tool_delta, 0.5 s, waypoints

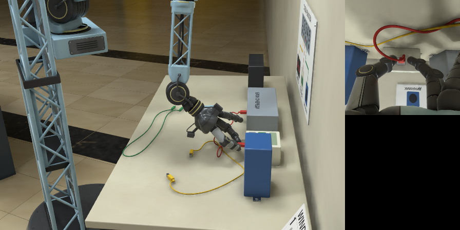R 189 745 1394, 72 68 -13, 18 0 98, 23, tips 0 -25 176, 30 125 157, 0 22 178, -30 125 157. Base. Camera 1579, -2 41 91, 100 5 0

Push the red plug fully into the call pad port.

R501500501500500500490t500506500i500500500m500495500r500500500 B500500500
